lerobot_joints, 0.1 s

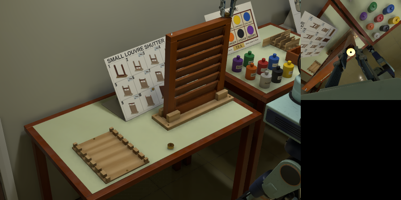R joints 21 23 19 78 -7 80 -154, 542 -65 456, 0 1 -100, -47 -88 -1, 27. Torso joints 387. Base. Camera -685 1302 1169, 66 -51 -55, -61 -80 1
{"j1.pos": 21.2, "j2.pos": 22.7, "j3.pos": 19.4, "j4.pos": 78.2, "j5.pos": -7.1, "j6.pos": 80.4, "j7.pos": -153.9, "grip.pos": 20, "t1.pos": 386.8, "forward.pos": 0.0, "left.pos": 0.0, "turn_left.pos": 0.0}

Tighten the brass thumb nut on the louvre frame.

{"j1.pos": 19.4, "j2.pos": 22.2, "j3.pos": 16.6, "j4.pos": 78.4, "j5.pos": -6.0, "j6.pos": 80.1, "j7.pos": -138.9, "grip.pos": 16, "t1.pos": 386.8, "forward.pos": 0.0, "left.pos": 0.1, "turn_left.pos": 0.0}
